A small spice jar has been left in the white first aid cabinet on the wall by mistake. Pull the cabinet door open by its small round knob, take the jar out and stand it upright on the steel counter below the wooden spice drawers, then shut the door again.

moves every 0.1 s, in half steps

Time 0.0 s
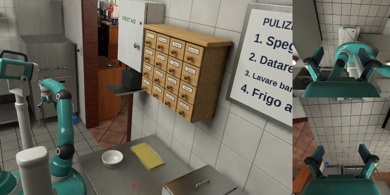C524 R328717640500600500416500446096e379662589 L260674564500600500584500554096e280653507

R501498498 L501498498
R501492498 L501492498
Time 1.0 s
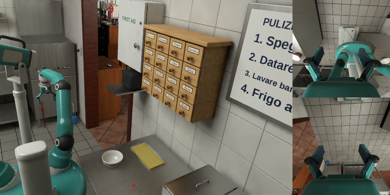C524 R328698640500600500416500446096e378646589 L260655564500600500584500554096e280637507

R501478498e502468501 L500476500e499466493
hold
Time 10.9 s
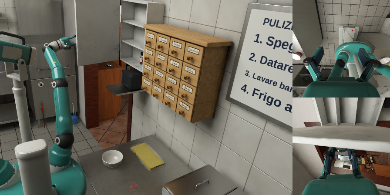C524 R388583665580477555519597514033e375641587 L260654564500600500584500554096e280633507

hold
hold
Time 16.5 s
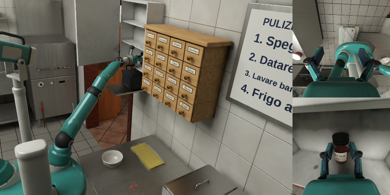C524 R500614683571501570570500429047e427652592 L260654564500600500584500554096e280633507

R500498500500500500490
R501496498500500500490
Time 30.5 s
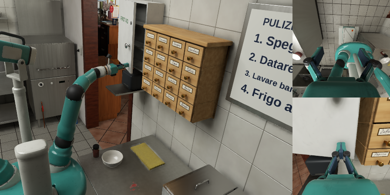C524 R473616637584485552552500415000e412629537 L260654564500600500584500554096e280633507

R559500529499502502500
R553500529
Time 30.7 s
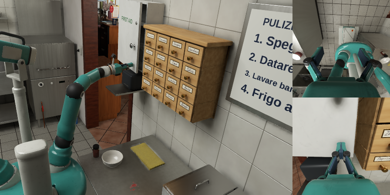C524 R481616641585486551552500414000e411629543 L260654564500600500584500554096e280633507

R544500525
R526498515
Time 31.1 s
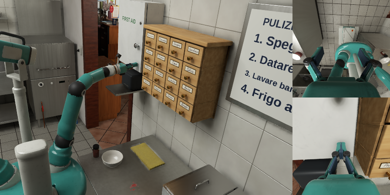C524 R488616644585486551551500414000e412629548 L260654564500600500584500554096e280633507

hold
hold
hold
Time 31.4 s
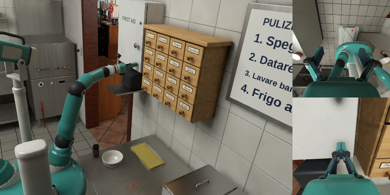C524 R487617644585486551551500414000e412629548 L260654564500600500584500554096e280633507

hold
R499498502
hold
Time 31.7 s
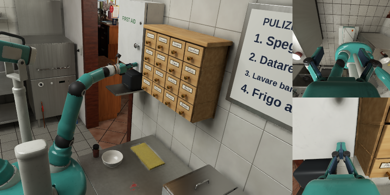C524 R487616645585486551551500414000e412629548 L260654564500600500584500554096e280633507

hold
hold
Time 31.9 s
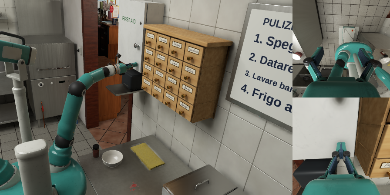C524 R487617645585486551551500414000e412629548 L260654564500600500584500554096e280633507

R478500484500500500540
R455502468500500500540
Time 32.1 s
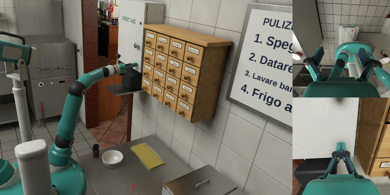C524 R485617644585486551551500414000e411629546 L260654565500600500584500554096e280633507

R436502456500500500540
R425504451500500500540
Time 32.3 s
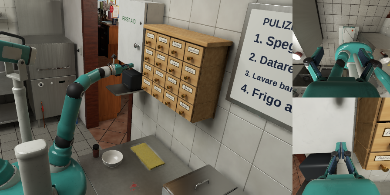C524 R478617639585486551551500414006e411629540 L260654564500600500584500554096e280633507

R423504450500500500540
R427504452500500500540
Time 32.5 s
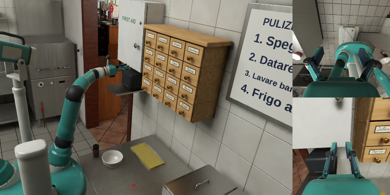C524 R470618633585486551552500414032e413630532 L260654564500600500584500554096e280633507

R443504461500500500540
R460502472500500500540
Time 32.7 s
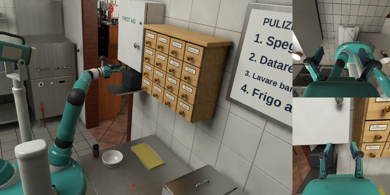C524 R463619629585485551552500414060e417632527 L260654564500600500584500554096e280633507

R480500485499500502536
R495498496
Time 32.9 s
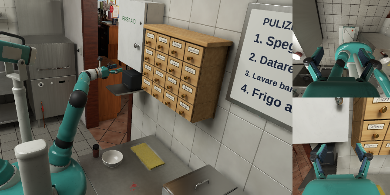C524 R460619627585486551552500415088e419633526 L260654564500600500584500554096e280633507

hold
hold
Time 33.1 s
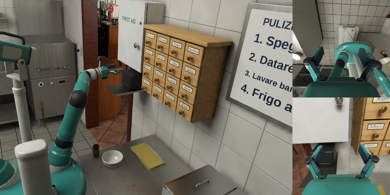C524 R460619627585486551552500414096e419633526 L260654564500600500584500554096e280633507

hold
hold
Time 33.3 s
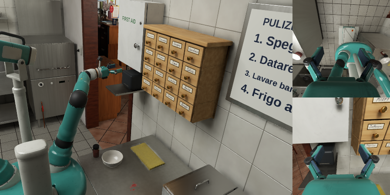C524 R460619627585486551552500414096e419633526 L260654564500600500584500554096e280633507

hold
hold
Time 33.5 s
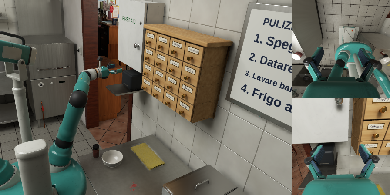C524 R460619627585486551552500414096e419633526 L260654564500600500584500554096e280633507

hold
hold
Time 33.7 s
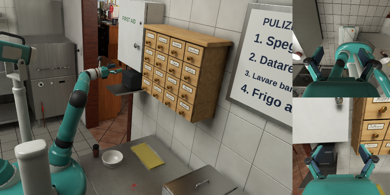C524 R460619627585486551552500414096e419633526 L260654564500600500584500554096e280633507

done
